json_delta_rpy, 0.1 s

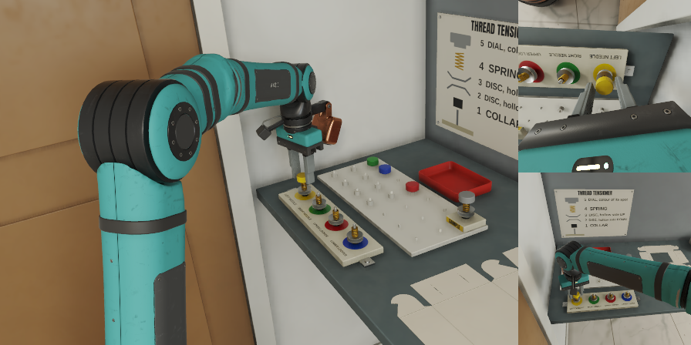R 541 554 67, 0 0 -100, -29 96 0, 38. Camera 163 -444 600, 24 87 -43, 94 -32 -14

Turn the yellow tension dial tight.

{"arm": {"position": {"x": 0.0, "y": -0.1, "z": 0.0}, "rotation": {"roll": 0.3, "pitch": -0.1, "yaw": 8.2}}}
